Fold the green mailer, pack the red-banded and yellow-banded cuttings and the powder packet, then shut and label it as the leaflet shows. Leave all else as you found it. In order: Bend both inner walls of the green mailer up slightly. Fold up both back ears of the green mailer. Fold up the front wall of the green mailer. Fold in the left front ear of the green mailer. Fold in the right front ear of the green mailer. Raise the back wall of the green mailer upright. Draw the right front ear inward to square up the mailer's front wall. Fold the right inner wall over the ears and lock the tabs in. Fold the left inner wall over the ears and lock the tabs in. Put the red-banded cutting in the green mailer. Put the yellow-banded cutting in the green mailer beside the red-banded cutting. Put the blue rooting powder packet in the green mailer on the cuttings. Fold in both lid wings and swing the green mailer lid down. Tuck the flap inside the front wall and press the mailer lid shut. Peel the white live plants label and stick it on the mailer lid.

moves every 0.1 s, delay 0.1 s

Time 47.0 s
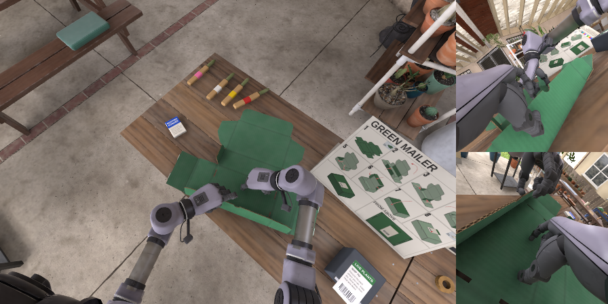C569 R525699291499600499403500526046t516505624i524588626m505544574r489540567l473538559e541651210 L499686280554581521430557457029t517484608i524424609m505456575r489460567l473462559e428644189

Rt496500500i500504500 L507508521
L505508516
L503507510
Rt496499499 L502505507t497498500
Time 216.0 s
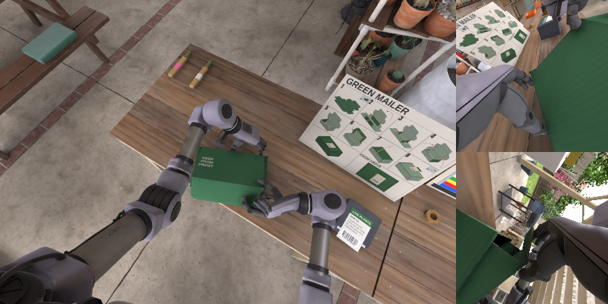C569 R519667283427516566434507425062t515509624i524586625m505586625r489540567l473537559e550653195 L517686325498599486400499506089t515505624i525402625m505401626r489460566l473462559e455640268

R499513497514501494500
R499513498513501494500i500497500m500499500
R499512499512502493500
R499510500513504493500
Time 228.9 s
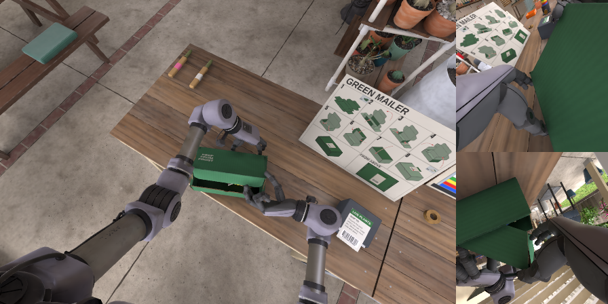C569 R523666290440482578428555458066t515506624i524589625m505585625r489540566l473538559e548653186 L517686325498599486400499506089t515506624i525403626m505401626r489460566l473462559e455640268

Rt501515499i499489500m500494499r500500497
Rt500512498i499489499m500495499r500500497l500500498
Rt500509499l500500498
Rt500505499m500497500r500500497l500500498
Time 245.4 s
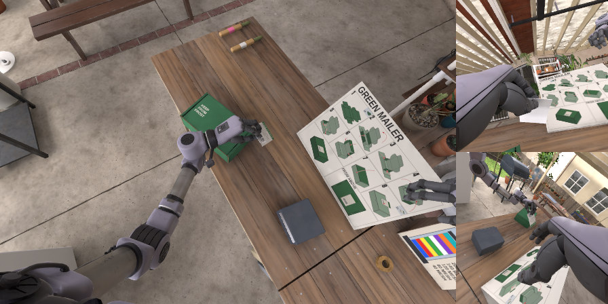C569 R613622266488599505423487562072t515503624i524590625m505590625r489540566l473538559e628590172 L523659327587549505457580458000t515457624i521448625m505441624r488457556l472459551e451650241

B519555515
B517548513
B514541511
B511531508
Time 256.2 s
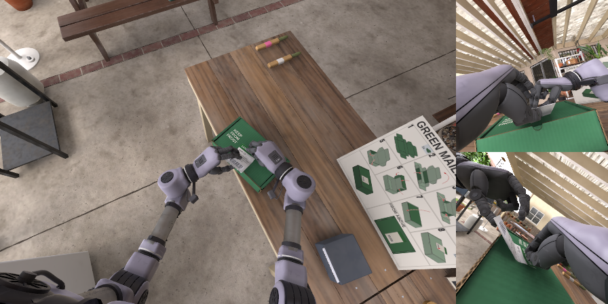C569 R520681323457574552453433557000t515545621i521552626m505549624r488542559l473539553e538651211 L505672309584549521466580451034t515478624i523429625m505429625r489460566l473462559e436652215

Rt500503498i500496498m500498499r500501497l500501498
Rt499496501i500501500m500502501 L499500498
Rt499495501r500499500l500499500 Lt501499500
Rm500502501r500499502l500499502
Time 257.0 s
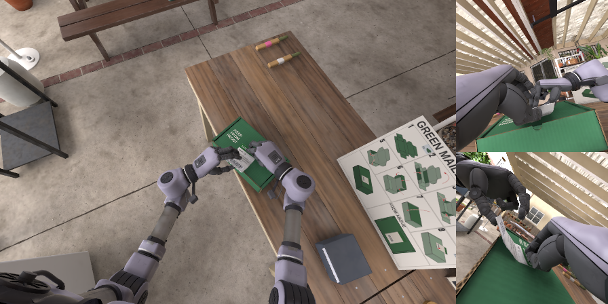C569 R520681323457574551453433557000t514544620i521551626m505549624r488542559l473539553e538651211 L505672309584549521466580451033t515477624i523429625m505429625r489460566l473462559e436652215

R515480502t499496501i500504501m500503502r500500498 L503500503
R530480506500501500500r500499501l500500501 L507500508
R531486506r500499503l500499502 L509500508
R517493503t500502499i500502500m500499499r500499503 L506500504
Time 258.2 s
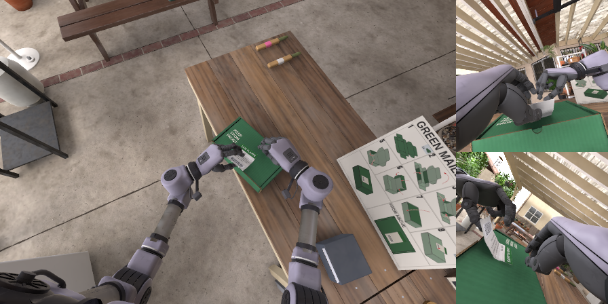C569 R530674321458574552453433558004t513533623i521554627m505551626r489540566l473538560e545651209 L507672311584551519466576444033t515477624i523429625m505429625r489460566l473462559e438653217

R492509469i500499500 L499500499486495502500
R494510481t501503501 L499500501489496502500
R497513492t501504500i500498499m500499500 L498501500492498501500
R498514498t501504500 L498501500493498501500
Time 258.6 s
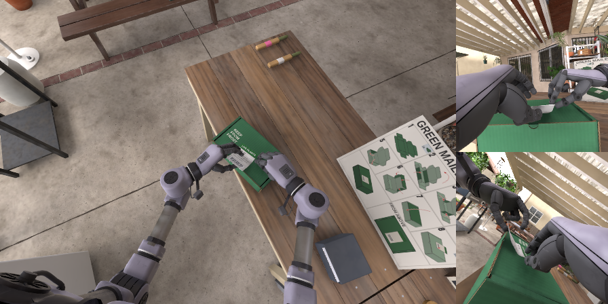C569 R527678310458574552454433558002t514535624i521553626m505551626r489540566l473538560e542653197 L507672311581556514469563429033t515477624i523429625m505429625r489460566l473462559e436652214

R499513499t500505500 L499500500494498501500
R499510499t500501501i500499499
R498507500t500499502i500497499
Rt500496502i500497499 L499500500
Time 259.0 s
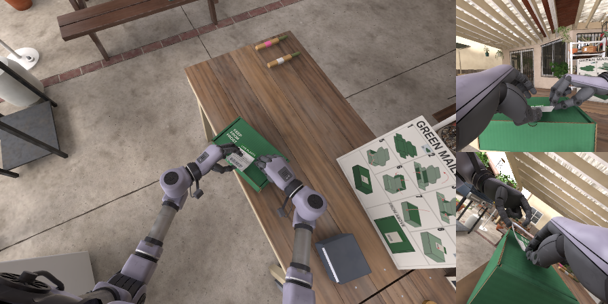C569 R527681309458574552454433558000t515546622i521555626m505552626r489540566l473538560e541653197 L506672310581558512470558424033t515477624i523429625m505429625r489460566l473462559e435652213

Rt500498500i499494498m500496497r500500499l500500499 Lt500497500i500503500m500504500
Rt500503498i499490497m500493496r500500497l500500497 Lt500496500i500505500m500505500
Rt501507496i499489496m500491495 Lt500496500m500505500
Rm500492496r500500497 Lt500496500i500505500m500505500
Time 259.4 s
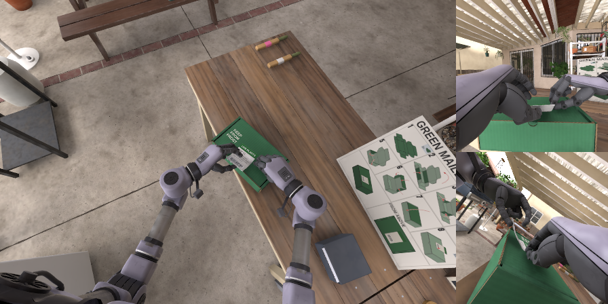C569 R527681309458574552454433558000t515546622i521554626m505551625r489540565l473538558e541653197 L506672310581558512470558424027t515474624i522432625m505433625r489460566l473462559e435652213

Rt501506497r500500497l500500498 Lt500497500i500505500m500505500
Ri499491497m500494497r500500497l500500498 Lt500497500i500505500m500505500
Rt501502499i499493498m500494498r500500497l500500498 Lt500496500i500505500m500505500
Rt500499501i499494499m500495499r500500497l500500498 Li500505500m500505500
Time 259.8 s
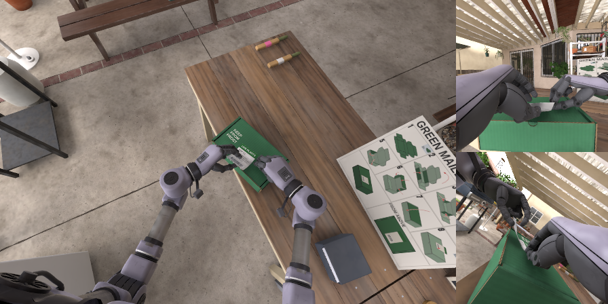C569 R527681309458574552454433558000t515546621i521553626m505550625r489540561l473538555e541653197 L506672310581558512470558424017t515471624i522438625m505439625r489460566l473462559e435652213

Rr500501498l500501498 Lt500496500i500505500m500505500
Rt500500501r500501500l500501499 Lt500496500i499505500m500505500
Rt501502500i499493497m500497497l500501500 Lt500496500i499505500m500505500
Rt501503500i499492497 Lt500496500i499506500m500506500
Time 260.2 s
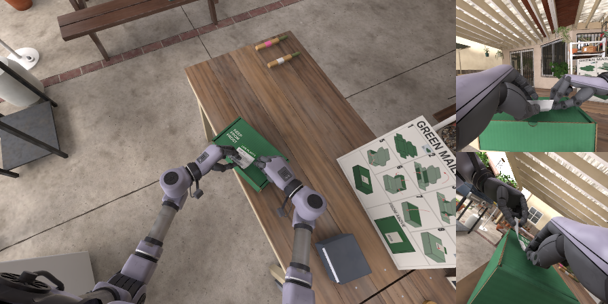C569 R527681309458574552454433558000t515546622i521554627m505549626r488541559l473539553e541653197 L506672310581558512470558424007t515466624i521444626m505445626r489460566l473462559e435652213

Rt501504499m500496497 Lt500496500
Rt501505499i499491497m500495497r500500499l500500499 Lt500496500
Rt501505498i499490496m500494497r500501498 Lt500495500m500501499
Rt501506498 Lt500494500i500501500
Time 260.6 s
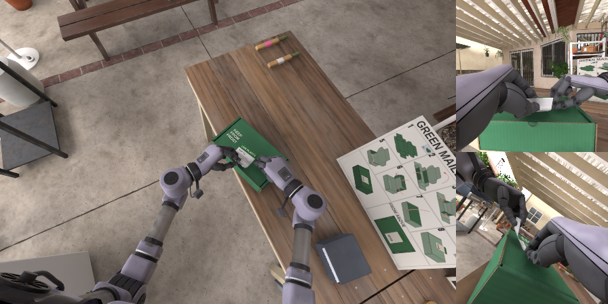C569 R527681309458574552454433558000t515547622i521554627m505550625r488541559l473539553e541653197 L506672310581558512470558424000t515463625i521449626m505448626r489460566l473462559e435652213

Rt501507497i499489495m500493496r500501498l500501499 Lt500497499i500502499m500503498
Ri499489496l500501498 Lt500493497i500506498m500506497r500500499l500500499
Rt501506497i499490496r500501499 Lt501488495i499508497m500509496r500500497l500500497
Rt501499500i499493498m500495498r500501498 L503497504498501502500t502485494i499508497m500509496
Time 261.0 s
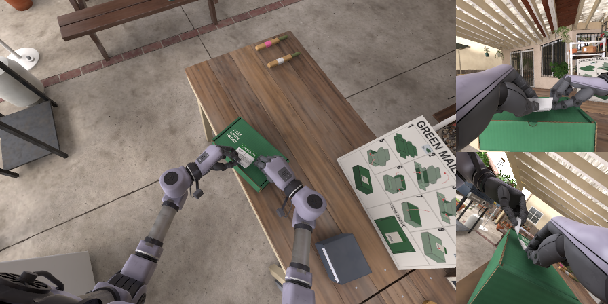C569 R527682309458574552454433558000t515547622i521554626m505550625r488543557l472540552e541653197 L506672310581558512470558424000t515462625i521450625m505448626r489460565l473462559e435652213

Rr500500501l500500501 L509491510495503506500r500500497
Rt501500501r500499502l500499502 L513488516494504509500r500500497l500500498
Rr500498503l500499503 L514491517494504509500m500505497l500500498
Rt501501500i499492497m500497498r500499502 L511493514495503506500r500500497l500500498
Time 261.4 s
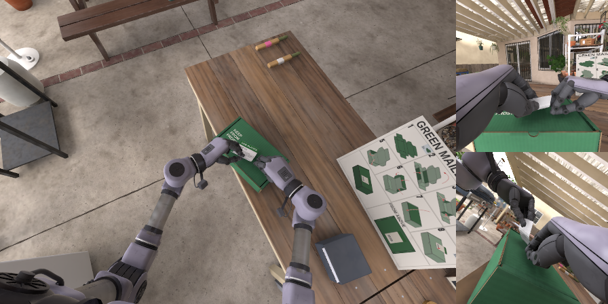C569 R527681309458574553454433558000t515547622i521554626m505550625r488542558l472539552e541653197 L510669315575566504461549422000t515461624i521450625m505451625r489460561l473462556e434653220

Rt501502500m500496498l500500501 L505494508498501503500r500499497l500500498
Rt501503499i499491497m500495497 L502494504
Rt501504499i499490497r500500499l500500499 L502495503r500499498l500499498
Rt501505498i499490496m500494497l500500498 L503495504
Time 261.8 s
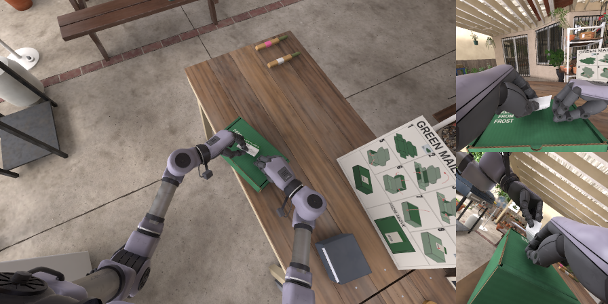C569 R527681309458574552454433558000t515547622i521554627m505550625r488542559l473539554e541653197 L513667318572569501458545421000t515461624i521450625m505451625r488459558l473462554e435653227

Rt501506498i499489496r500501498l500501498 L503495503m500505498r500499498l500499498
Rt501507497m500493496r500501498 L502496502
Rt501503499i499491497m500493497
Rt501500500i499492497m500495498r500500501 Lt501486495r500499499l500499499
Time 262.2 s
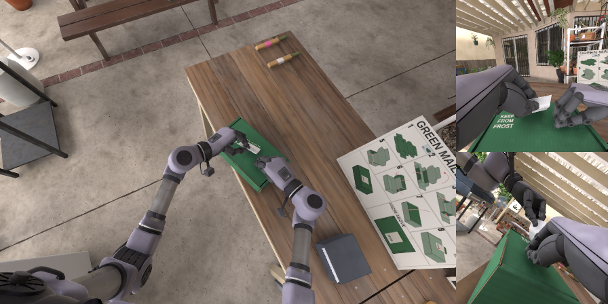C569 R527681309458574552454433558000t515547622i521554627m505550625r488543557l472540552e541653197 L514665320572569501458545421000t515460624i521450625m505450625r488458556l473461552e436653229

Rr500499502l500499502
Rr500499503
hold
Rl500499501
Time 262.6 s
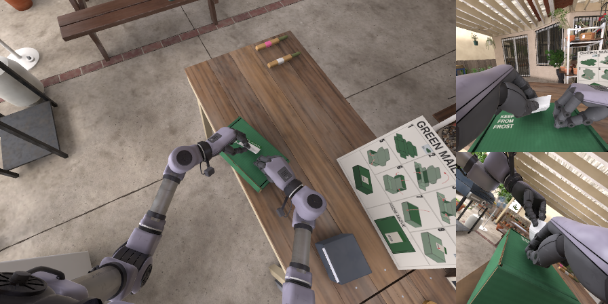C569 R527681309458574553454433558000t515547622i521554626m505550626r488542559l473539553e541653197 L514665320572569501458545421000t515460624i521449625m505450626r488457555l472460551e437653229

R502496500 L500501501501503499500
R506485500r500500501 L501502502502508498500
R509481504500499500500m500497498 L502502502503510497500
R510485510t501504499r500500499 L501504501504509497500i499509496m500507496
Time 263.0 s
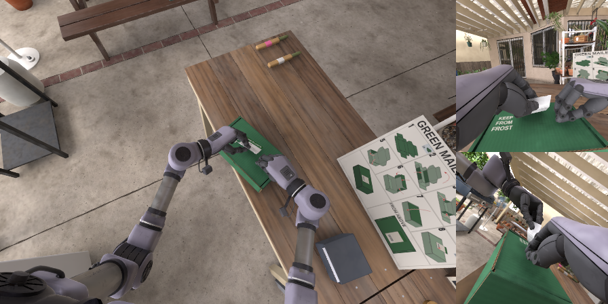C569 R529677310458574552453433558000t515545623i521553626m505549625r488542560l473538554e542653197 L514665320574568497453548426000t515460624i521449625m505450626r488457555l472460551e437653232

R509490512t501506498i499492497m500497497l500501499 L500505501504508497500
R509492512t501507498m500496497r500500498 L500505501503508497500
R508494517t501508497i499491496m500495497l500501498 L500510500505506495500
R506496523r500501498l500501498 L498518498507503493500
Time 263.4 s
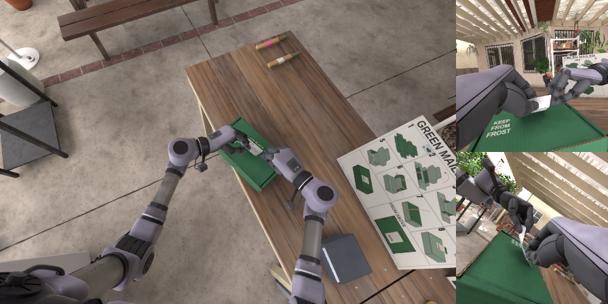C569 R533673315457574552453433557000t515545623i521553626m505549625r488542559l472539553e547652201 L515667320576564491447555435000t515460624i521449625m505450626r488457555l472460551e437652236

R502499520t500498501i500496499m500499500r500501498l500501498 L497519496506500494500
R497502514t500497500m500499500r500500499l500500499 L497515496505499495500
R495503510m500500499r500499501l500499502 L497512497504500496500
R494503508r500499503 L497511498504500496500t502487496
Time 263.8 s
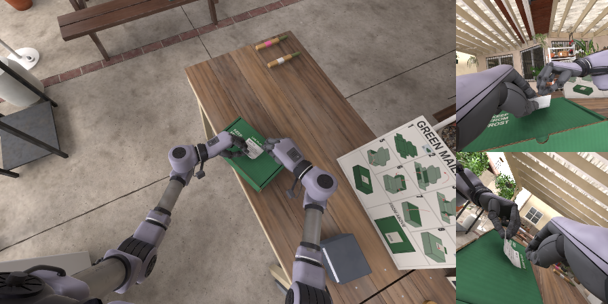C569 R533673323457574552453433557000t515544623i521553626m505549625r488542557l472540551e548651210 L514674319582557496452565441000t515460624i521449625m505450625r488457555l472460551e439652235

R496502506i500497499 L498507499
Rl500500501
Rm500499500r500500501l500500501 L500501500500500500500
hold
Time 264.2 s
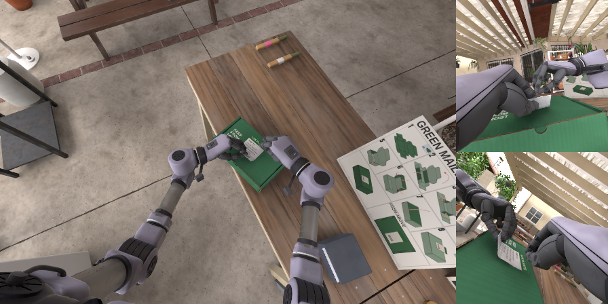C569 R531674325457574552453433557000t515543622i521552626m505550624r488541560l473539554e547650212 L513677318583555498454568443000t515460624i521449625m505450625r488457555l472460551e440652234

hold
R497502505 L502500502500501500500
R493504512 L503500503500502500500
R493508513 L503500503
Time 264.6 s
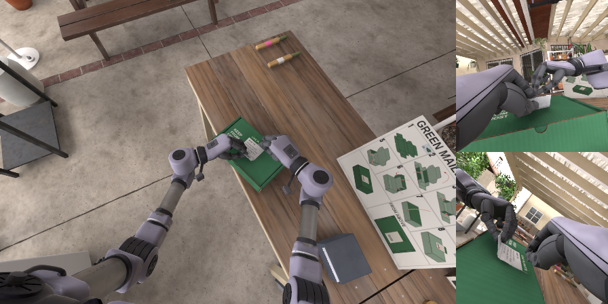C569 R530674326457574552453433557000t515543622i521552626m505549625r488541560l473539554e546650213 L513677319584555497454568443000t515460624i521449625m505450625r488457555l472460551e440652235

R495514510
R497515505
R498511502 L500500500
R500508501
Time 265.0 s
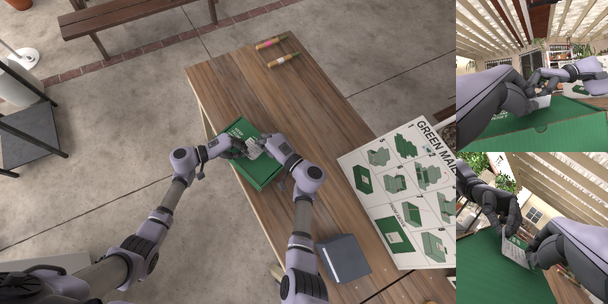C569 R528680330457574552453433557000t515543622i521552626m505549625r488541560l473539554e545649218 L514677319583555497453568443000t515460624i521449625m505450625r488457555l472460551e440652236

R500508500t500499500
R500507500t500501500i500496498m500498499r500500501l500499501
Rt500505498i499492497m500495497r500500499l500500499
R499500499t500503499m500494497r500500498
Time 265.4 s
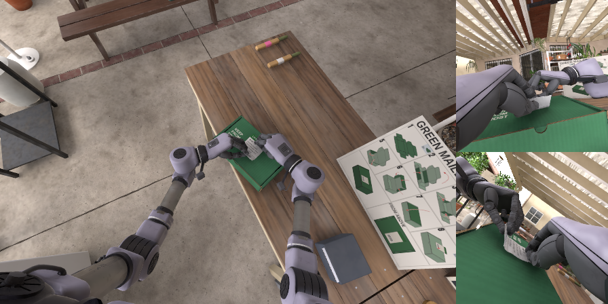C569 R528681330457574552453432557000t516546621i521554626m505550625r488541560l473539555e545649218 L514677319583555497453568443000t515460624i521449625m505450625r488457555l472460551e440652236

R498492498t500499501i499494498m500495499
R493489494t500500501m500498499r500500499
R487493488t500503500i500494498m500498499r500500501
R488503488t500505499m500498498
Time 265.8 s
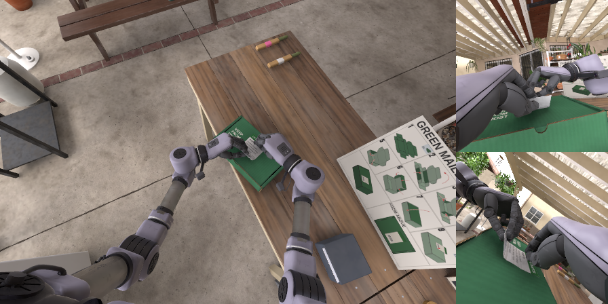C569 R526678328458574552453433557000t515544622i521553626m505548625r488541558l473539553e544649216 L514677319583555497453568443000t515460624i521449625m505450625r488457555l472460551e440652236

R494508494t501506498i499493497m500497498r500501500
R499509499t501507498i499491497m500496498r500501499l500500499
R500510500t501508497m500496497r500501498l500501499
R500508500t500502500i499494498m500498499r500501498l500501498
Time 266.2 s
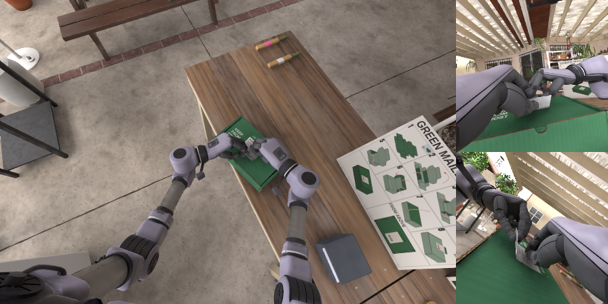C569 R524681326457574552453433557000t516546622i521554626m505549625r488542559l473539553e541650213 L514677319583555497453568443000t515460624i521449625m505450625r488457555l472460551e440652236

Rt500499500r500500498 Lt503487495i499510496m500506497
R499506500m500496499r500499500l500499500
Rr500499502l500499502
Rt500499501i499491497m500495498r500499503
Rl500500502
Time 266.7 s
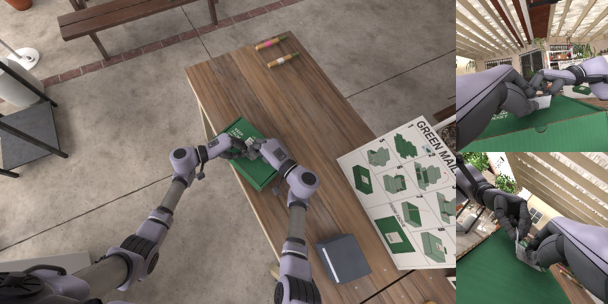C569 R524681326457574552453432557000t516547621i521555627m505549625r488542557l473539552e541650214 L514677319583555497453568443000t515460624i521450625m505450625r488457555l472460551e440652236

Lt503488496i499508497m500505498
Lt501495499i500504499m500502499
Rr500500501 Lt500501500i500500499m500499500
Li500499500
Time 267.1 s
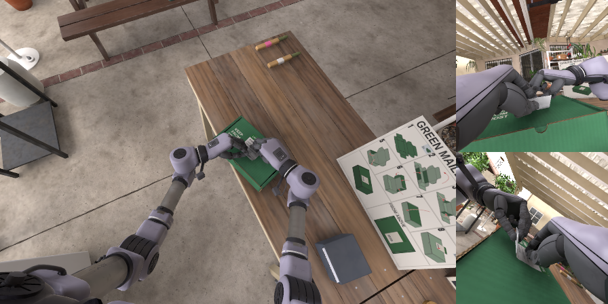C569 R524681326457574552453432557000t516547621i521555627m505550625r488541560l473539554e541650214 L514677319583555497453568443000t515461624i521449626m505450626r488457555l472460551e440652236

Lt500501500m500499500
Li500498500m500499500
Lt500502500i500498500m500498500
Lt501506500i501493500m500493500r500501502l500501501
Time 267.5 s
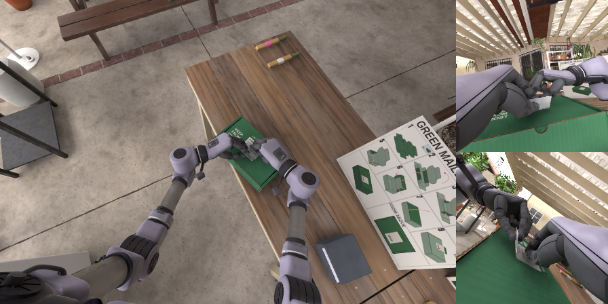C569 R524681326457574552453432557000t516547621i521555627m505549625r488542561l473539554e541650214 L514677319583555497453568443000t514463624i521448625m505449626r488457555l472460551e440652236

Lt501511499i501489500m500489500r500501505l500501504
Lt501513499i501489500m500488500r500501506l501502505
Lt501511499r500501505l500502505
Lt502507500r500501505l500501505
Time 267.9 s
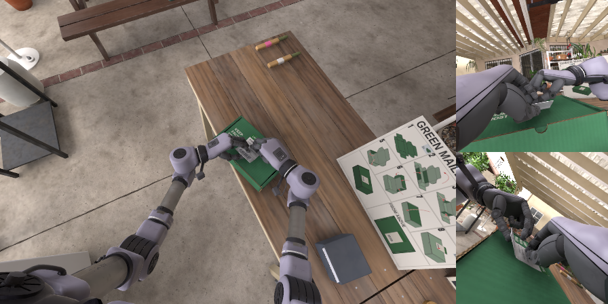C569 R524681326457574552453432557000t516547621i521555627m505549625r488542561l473539554e541650214 L514677319583555497453568443018t514472624i522439625m505439625r488458560l473462554e440652236

Lt502505500i500498500m500498500r500501504
Lt503507500i500495500m500495500r500501503
L498499499t503510500i501492500m500492500r500501502l500500501
Lt503511500i501492500m500492500
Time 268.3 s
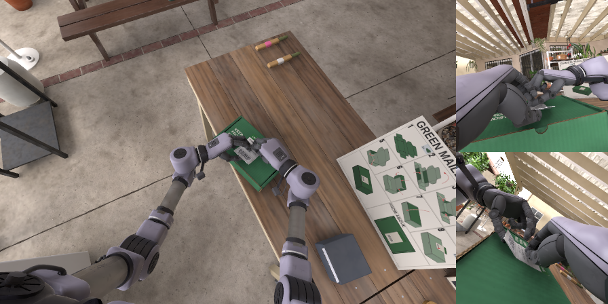C569 R524681326457574552453432557000t516547622i521555627m505549625r488542561l473539554e541650214 L514677320584555497453568444030t514479624i522434625m505434625r489459565l473463559e440652236

L498499498t503510500
L497499497t503509500
L497499497
L497499497
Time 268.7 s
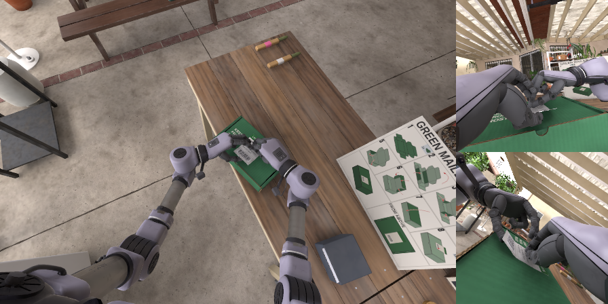C569 R524681326457574552453432557000t516547622i521555627m505549625r488542561l473539554e541650213 L514676320584555497453568444043t514484623i523426625m505426625r489460566l473463559e440652236

L497499497
Lt501502501
Lt500500501
Lt499498501
